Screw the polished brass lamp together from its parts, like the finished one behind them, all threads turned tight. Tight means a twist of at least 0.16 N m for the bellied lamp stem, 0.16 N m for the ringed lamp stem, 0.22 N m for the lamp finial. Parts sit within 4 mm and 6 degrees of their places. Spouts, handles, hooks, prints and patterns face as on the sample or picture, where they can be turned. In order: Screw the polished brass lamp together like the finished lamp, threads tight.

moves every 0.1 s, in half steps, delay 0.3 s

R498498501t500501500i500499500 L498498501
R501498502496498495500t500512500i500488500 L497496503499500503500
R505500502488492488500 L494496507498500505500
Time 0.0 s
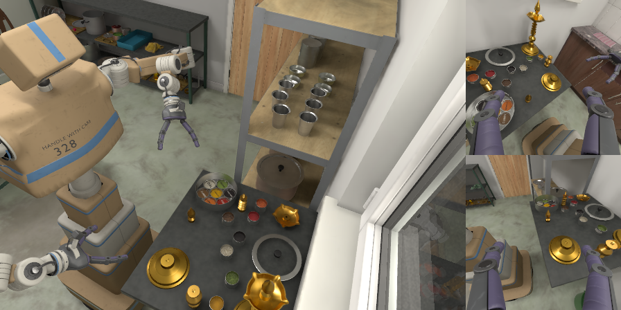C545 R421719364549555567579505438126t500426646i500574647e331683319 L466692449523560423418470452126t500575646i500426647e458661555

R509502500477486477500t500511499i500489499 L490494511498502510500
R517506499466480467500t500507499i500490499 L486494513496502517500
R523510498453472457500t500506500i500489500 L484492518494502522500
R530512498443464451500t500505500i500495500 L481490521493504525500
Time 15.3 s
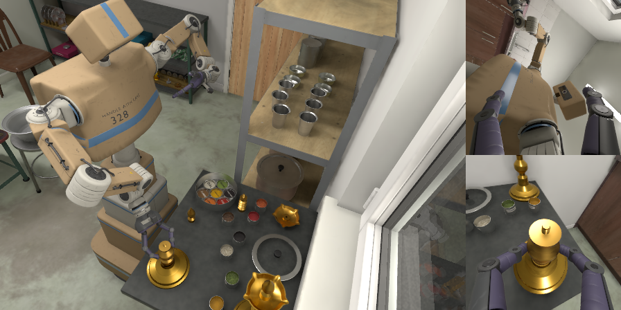C545 R459750375546569444424497435048t500467646i500531646e416664378 L460680530450479416552415490126t500575646i500426647e457656625

R505494496545552522500i500483496e502462505
R505494496547554518500
R504496494547556512500t500512498i500484496
R501496493544562507500t500511498
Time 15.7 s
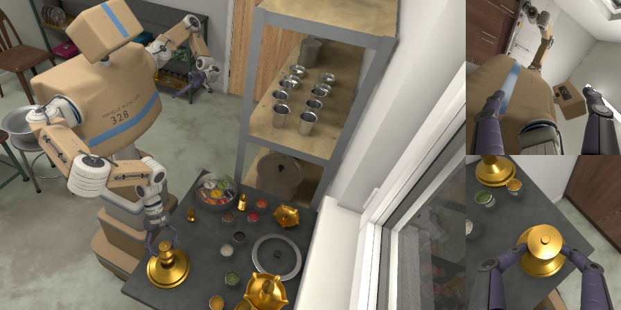C545 R460749376515588455407497463048t500467646i500531646e417656380 L460680530450479416552415490126t500575646i500426647e457655625

R501498493542568501500t500510498i500484496e500504500
R501498493536576497500i500485497
R499498494527586492500i500486497
R498498495520596491500
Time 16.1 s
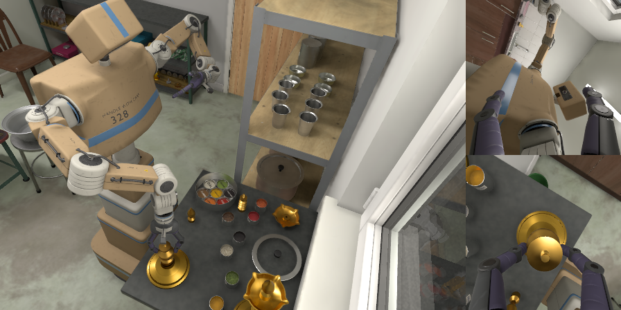C545 R461749375497599484400497505048t500467646i500532646e416656379 L460680529450479416553416490126t500575646i500426647e457655625

R498500495510608493500t500509498e490512487
R498500495504616498500
R496498495500620500500e498504495
R495500493500618500500e496498495
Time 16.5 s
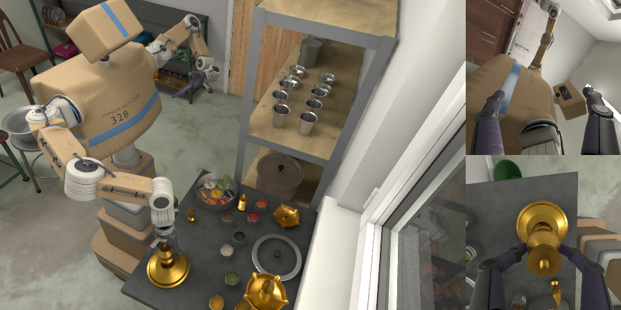C545 R462749375498600502427497568048t500467646i500532646e414659377 L460680529450479416552415490126t500575646i500426647e457655625

R493500494500620500500e495498493
R491500495500622500500e494504496 Le503502497
R491500495500622500500t500511498i500485497e493502494
R490500498500620500500e493502494
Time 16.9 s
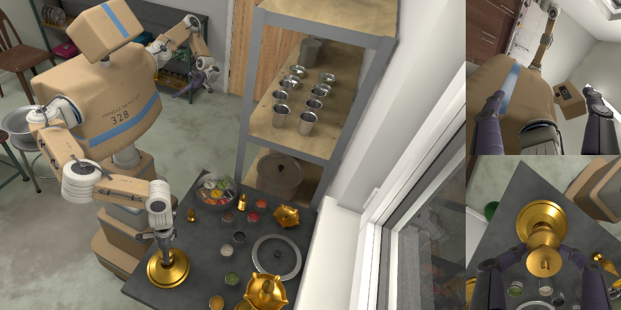C545 R462749374500600503494497600048t500467646i500532646e412659376 L460680530450479416552415490126t500575646i500426647e457655625

R488500499500620500500e493502494
R489500500500620500500e496506495
R489500500500622500500e498504496
R490500502500620500500t500509498i500485496e502500499
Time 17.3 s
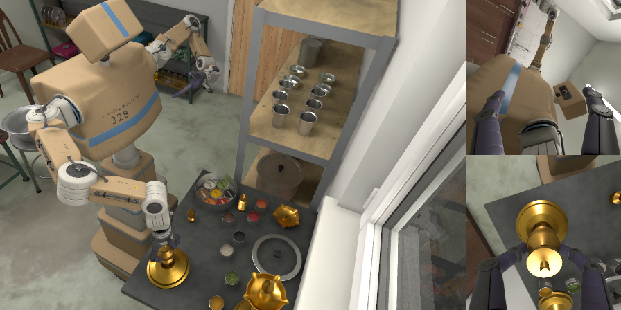C545 R462749373503600501580497560048t500467646i500532646e410659374 L460680529450479416552415490126t500575646i500426647e457655625

R491500504502618499500
R492500506502616499500t500508499i500486497
R493500505500596500500e507494506
R495500504500570500500
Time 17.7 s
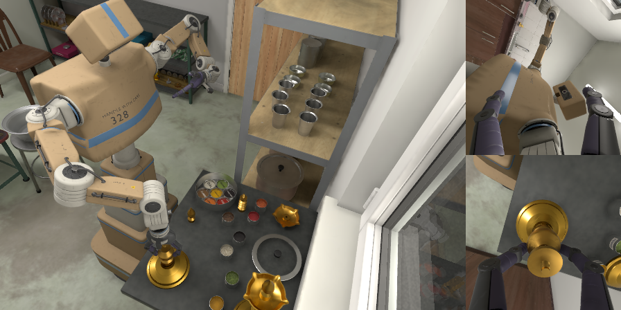C545 R461749372503600499597497475048t500468646i500532646e408660373 L460679529450479416552415490126t500575646i500426647e457656625

R495500504500538500500
R497500503500514500500
hold
hold
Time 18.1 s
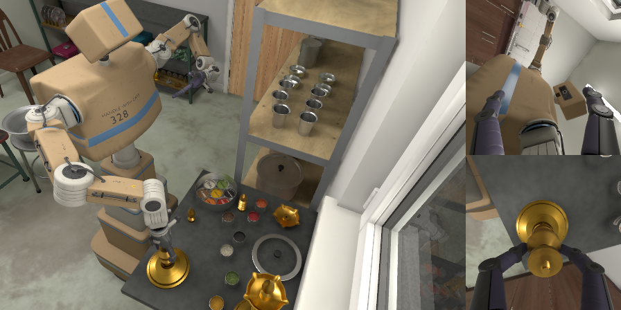C545 R460749373502600498570497429048t500468646i500532646e409660373 L460680530450479416552415490126t500575646i500426647e457655625

R498496501500500500500
hold
hold
hold
R498496501
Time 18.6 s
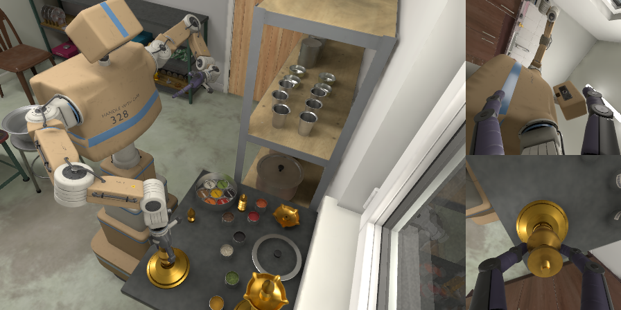C545 R460749373502600498569497428048t500468646i500532646e409660373 L460680529450479416552415490126t500575646i500426647e457656625

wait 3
Rt500508498i500487497
R496500502500498500500t500504499i500494499
R497502503500492500500t500499500i500501500
R497502503500480500500t500497500i500502500
R496500502500464500500t500495500i500504500
R498500501500442500500i500502500
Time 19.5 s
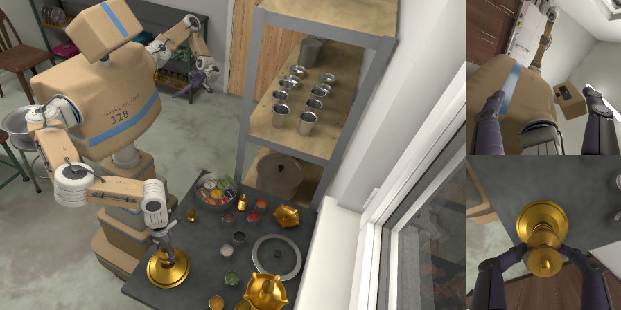C545 R460749373502600498571497430050t500467646i500533646e409660373 L460680529450479416552415490126t500575646i500426647e457655625

R497498499500420500500
R497498499500402500500
R496498500500392500500e505480507
R498498501500386500500
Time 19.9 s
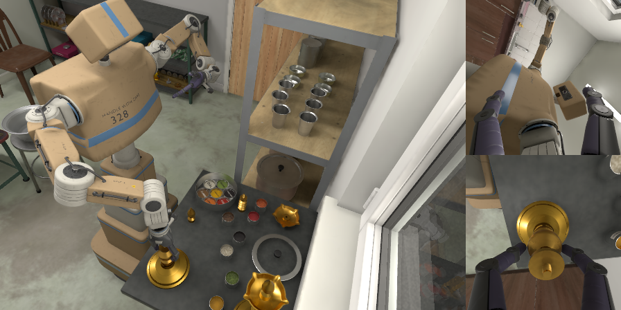C545 R460750373502600499589497455058t500463646i500537646e409659373 L460680529450479416552415490126t500575646i500426647e457656625

R498496501500388500500
R498496501500388500500
R498498501500388500500
R498498501498388501500e514496511
